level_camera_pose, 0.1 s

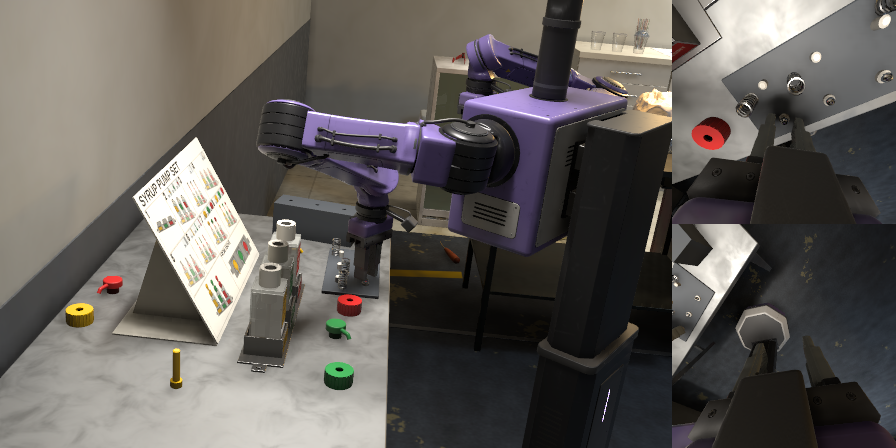R 358 442 1799, 0 100 0, 66 0 75, 52. L 116 667 1517, 0 100 0, 66 0 75, 26. Base. Camera 705, 3 35 94, 100 -8 0
R590611700500600500566500575052 L529667629500600500566500575026 B500500500

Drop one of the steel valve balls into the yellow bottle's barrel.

L529670629500600500566500575026
